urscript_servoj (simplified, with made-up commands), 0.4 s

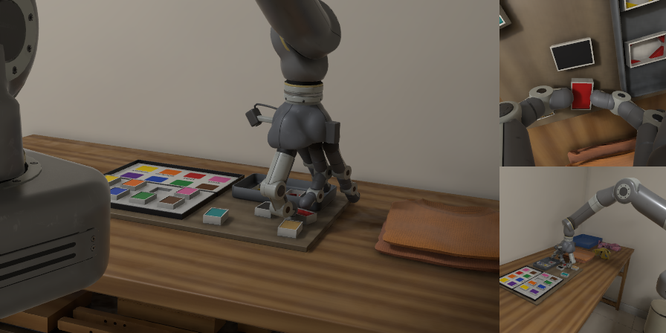R joints -17 56 -12 72 -4 57 -10, 741 117 25, 6 0 -100, 100 -4 6, 20, tips 0 -24 158, 30 117 163, 0 20 160, -30 114 166. Torso joints 745. Camera -237 -502 374, 78 58 -24, 60 -80 6
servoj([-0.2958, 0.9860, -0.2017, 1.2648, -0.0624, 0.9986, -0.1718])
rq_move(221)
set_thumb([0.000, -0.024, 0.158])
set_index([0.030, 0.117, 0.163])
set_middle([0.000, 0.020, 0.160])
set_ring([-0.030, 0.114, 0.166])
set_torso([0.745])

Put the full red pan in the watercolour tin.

servoj([-0.3271, 0.9506, -0.2241, 1.2695, -0.0687, 1.0453, -0.1161])
rq_move(246)
set_thumb([0.000, -0.022, 0.157])
set_index([0.030, 0.111, 0.167])
set_middle([0.000, 0.016, 0.159])
set_ring([-0.030, 0.118, 0.163])
